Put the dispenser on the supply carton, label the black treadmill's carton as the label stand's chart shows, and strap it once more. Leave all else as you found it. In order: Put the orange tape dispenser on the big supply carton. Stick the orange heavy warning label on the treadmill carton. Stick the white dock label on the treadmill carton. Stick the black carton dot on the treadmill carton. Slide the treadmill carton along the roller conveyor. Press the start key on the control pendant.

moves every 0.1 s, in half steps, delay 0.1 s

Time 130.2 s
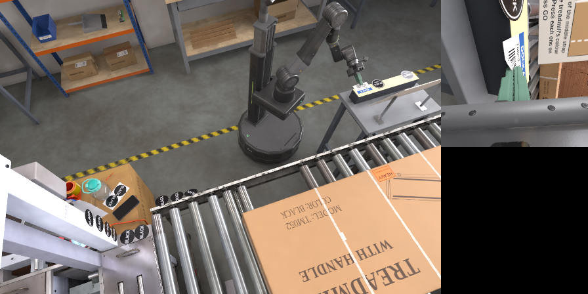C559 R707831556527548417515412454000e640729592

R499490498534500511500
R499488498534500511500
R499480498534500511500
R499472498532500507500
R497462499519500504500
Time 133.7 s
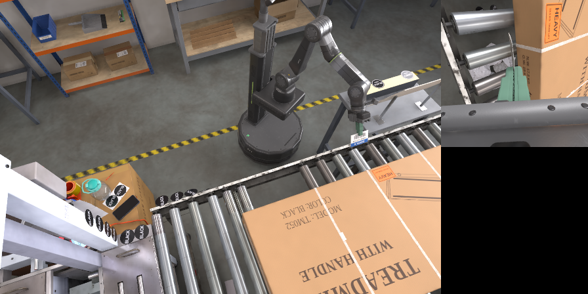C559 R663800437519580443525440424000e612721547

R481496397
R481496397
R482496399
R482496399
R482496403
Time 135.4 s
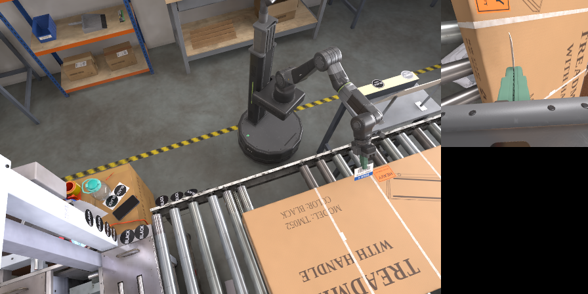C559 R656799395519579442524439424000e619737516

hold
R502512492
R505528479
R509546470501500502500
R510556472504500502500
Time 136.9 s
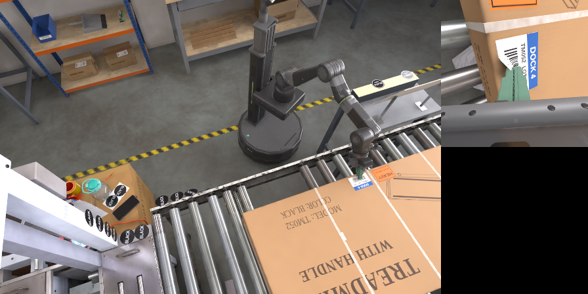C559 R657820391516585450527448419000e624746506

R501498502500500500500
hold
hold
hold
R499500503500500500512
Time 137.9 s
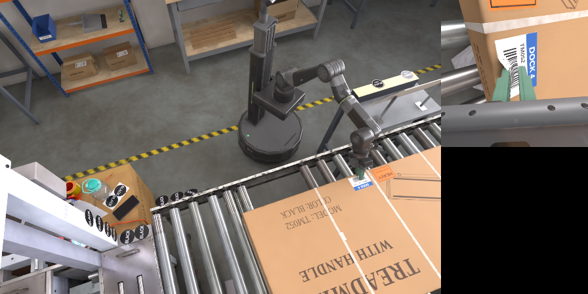C559 R657819390516585450527448419011e624746506

R497496509503500501500
R495488521
R494476523503500501500
R495466518
R504472492
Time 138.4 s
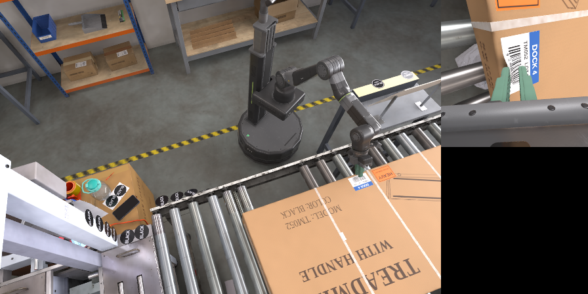C559 R656815394516586452527449418012e622743509

R519490446
R525514427
R515530454
R504528488
R499522503
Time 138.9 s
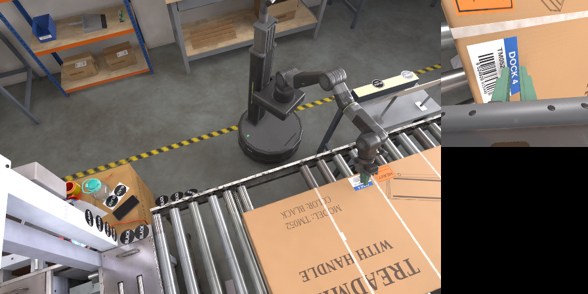C559 R660819382516586452527450418012e627755499

R499520506
R499516506
R496516512
R492514524
R489512537
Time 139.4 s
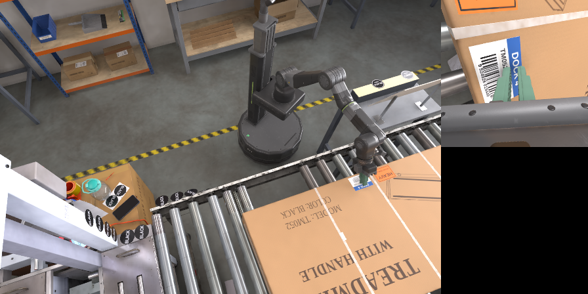C559 R659819384516585450526447419008e626752501

R487512545
R488510539
R494510526
hold
hold
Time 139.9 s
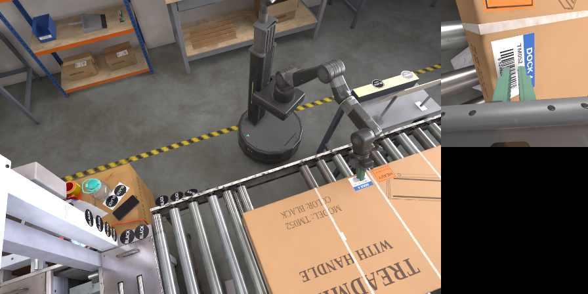C559 R657820389516585450526448419010e624747505

R498510508
R497504509
R497492514
R494474526503500501514
R487454545
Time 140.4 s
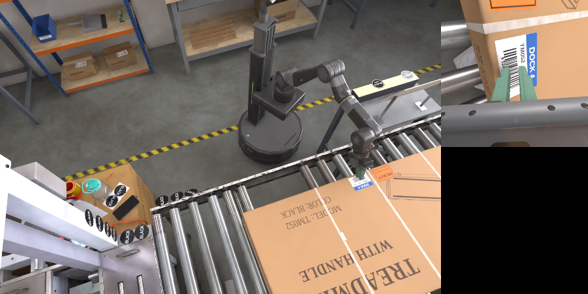C559 R657818392516586452527449418012e623745507

R480446567
R480452584
R485462595497500499500
R497474599494500499500
R509484603492500498500
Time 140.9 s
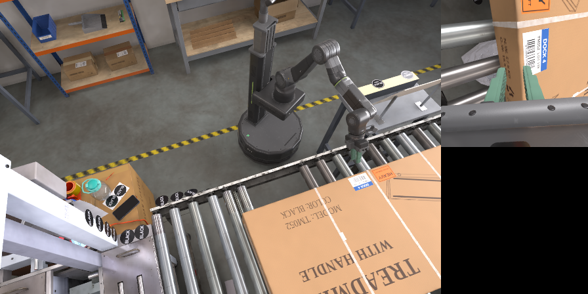C559 R653806414516585449526447420024e616729528

R518492604491500497500
R522494604489500495500
R522496604488500496500
R523498605489500498500
R523496605491500497500
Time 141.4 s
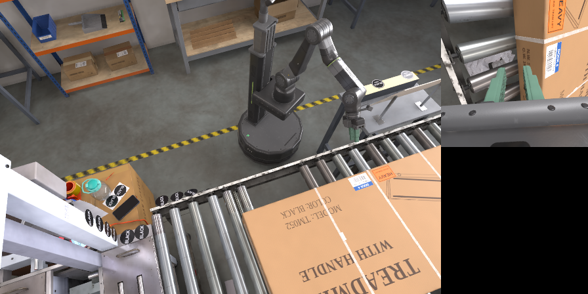C559 R658805443519578440524438426024e609720551

R522496604489500495500
R522496604489500495500
R522498604489500495500
R524498602488500496500
R525498604488498496500
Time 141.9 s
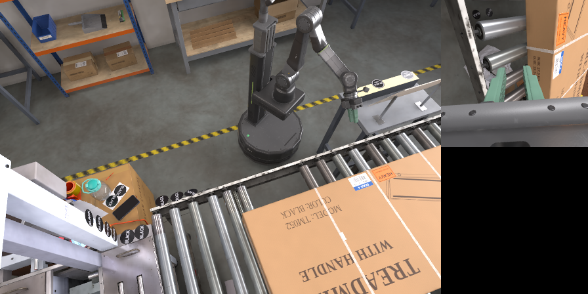C559 R665804472521570432522429433024e599716568

R528498602489498495500
R529500599489500495500
R532500597488500496500
R535500597487500495500
R536502596487500495500
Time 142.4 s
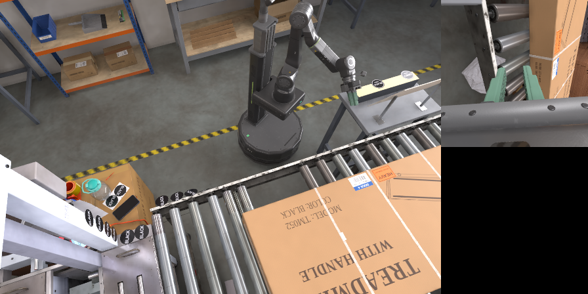C559 R673804500525560424519420443024e592716574

R538502595488500496500
R542502594487500495500
R544504593487500495500
R549506593485500496500
R550506592485502496500
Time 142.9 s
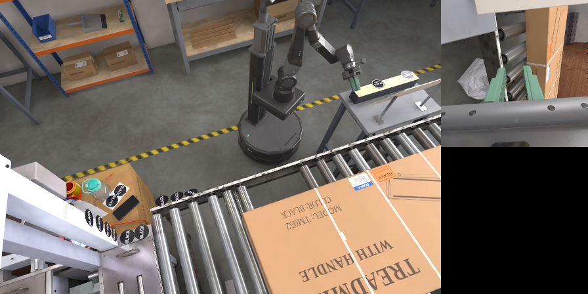C559 R684805526528548417515412455024e601716575

R552506590485502496500
R552506590485500496500
R553506592484500494500
R553506592482502495500
R552506590483502497500
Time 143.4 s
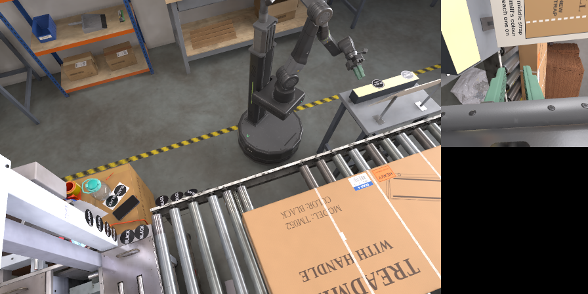C559 R698806552529532410510405469024e622721586

R552506590485500496500
R550506592484500494500
R550506592484500494500
R550506592484500494500
R545504583485500496500
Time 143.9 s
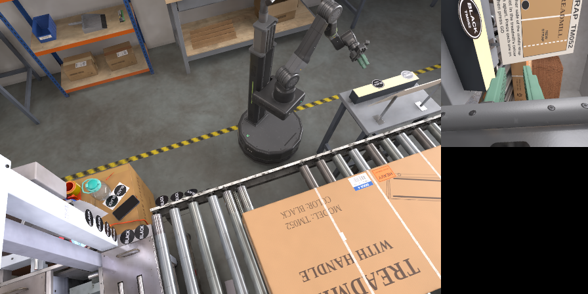C559 R713808578530517406505401484024e640732605

R535504566488500496500
R524502542492498496500
R511500517496498498500
hold
R499498498
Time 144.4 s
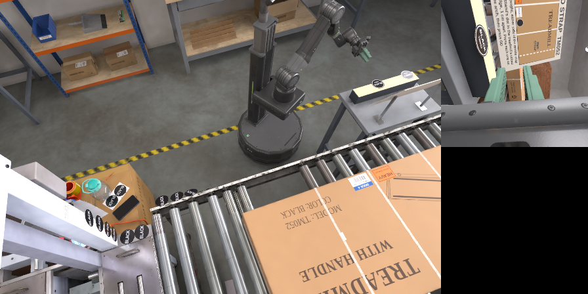C559 R718809588531510405503400491024e645738612

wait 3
R498500497
R497500495
hold
hold
R507516488497500499500
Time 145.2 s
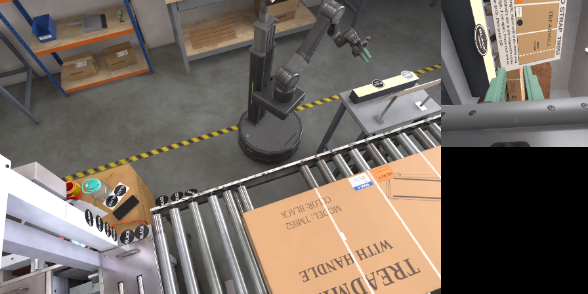C559 R718809588531510405503400491024e645738611

R516536477
R527556465494500499500
R533568456491500497500
R535574452491500497500
R535570452493500497500
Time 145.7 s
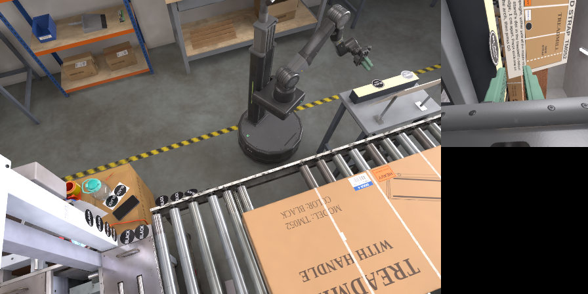C559 R726824579531503405501400497024e660749611

R530550451494500499500
R522528451
R517510450499500498500
R513502452
R507498471
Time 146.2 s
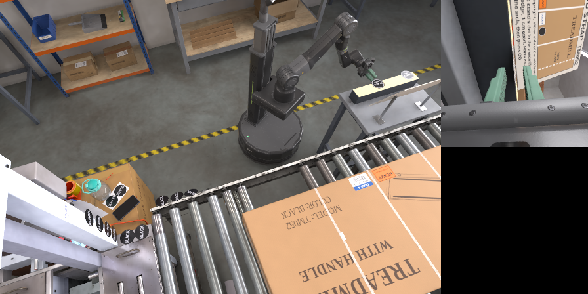C559 R733832565530500405500400500024e669756604

R500498490
hold
R498498501500498500475
hold
hold
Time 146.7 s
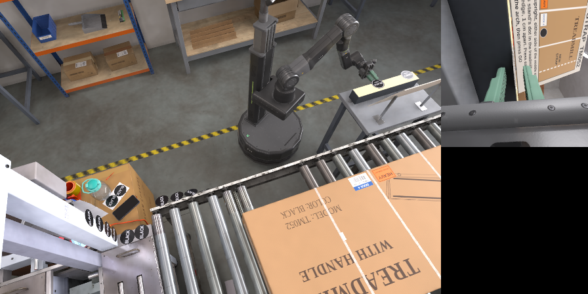C559 R733832564531500405500400500014e669755604

hold
hold
hold
R499496498516502506500
R499494498531502510500
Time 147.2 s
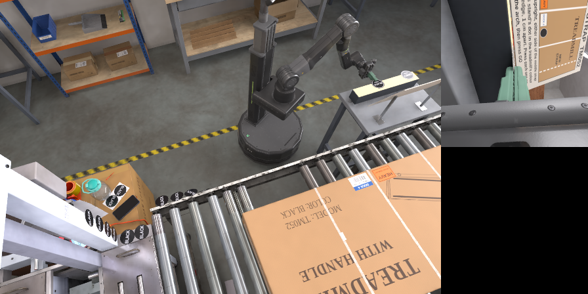C559 R733832564531505405502400495000e668753603

R499494498537500511500
R499494498535500512500
R499494498534500511500
R499494498534500511500
R499494498535500512500
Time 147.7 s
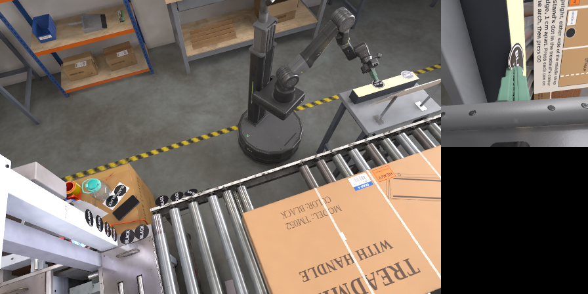C559 R733831564528541413513409461000e656741598

R501492497535500512500
R501490497534500511500
R501486497534500511500
R499480498534500511500
R499472498530500509500
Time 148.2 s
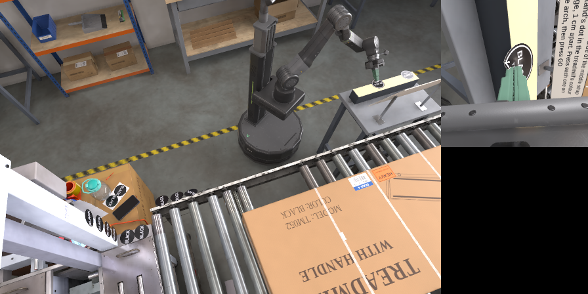C559 R733830563521573435522431431000e648734591

R499462498519500506500
R498450501507500503500
R495446503
R494466502
R489466502
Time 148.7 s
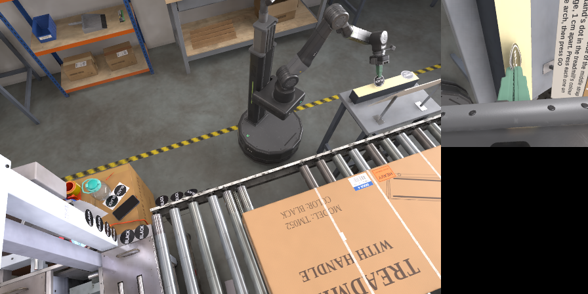C559 R733821564518580443525440424000e643730588

R479460502
R466452496
R454448485
R444458463
R434476438
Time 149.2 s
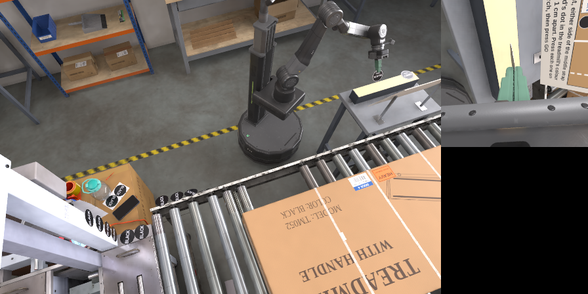C559 R723809560519579442524439424000e630724585

R431486426
R430488422
R430488422
R429490420
R429490420
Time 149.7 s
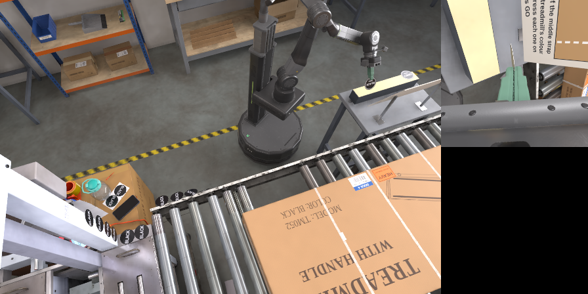C559 R704806539519580442525439424000e612718576

R429488420
R430488422
R433490420
R437492417
R438492416
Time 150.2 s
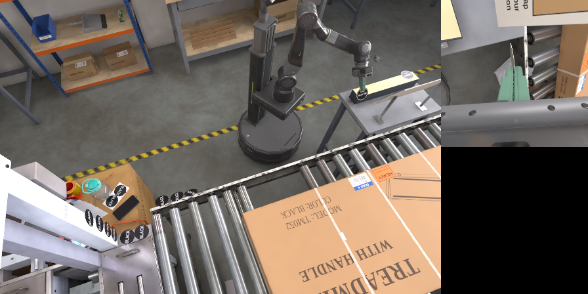C559 R686803517519580442525440424000e597716573

R442492414
R445492412
R449494411
R451494410
R453494406
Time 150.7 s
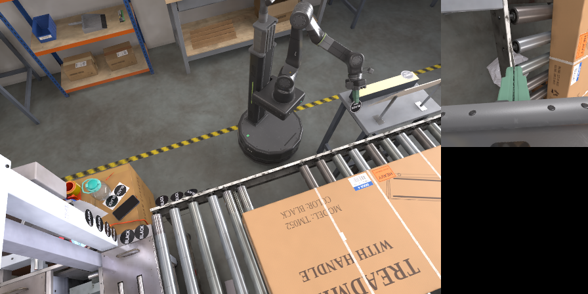C559 R671802492519580443525440424000e593716573

R455494405
R459496404
R462496402
R463496399
R463496399
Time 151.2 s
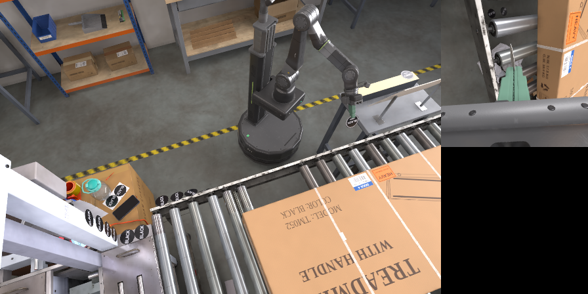C559 R659801466519580443525440424000e599716566

R466498400
R466498400
R464498401
R464498401
R464496401
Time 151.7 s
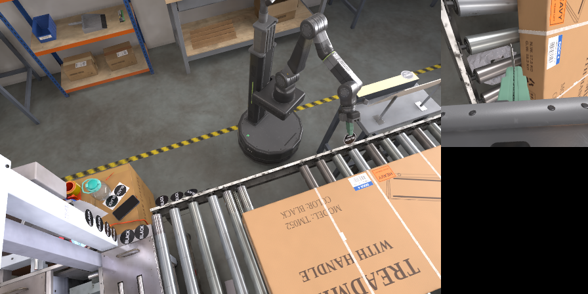C559 R650800438519580442525439424000e606719551

R464496401
R464496401
R462498402
R462496402
R464496404
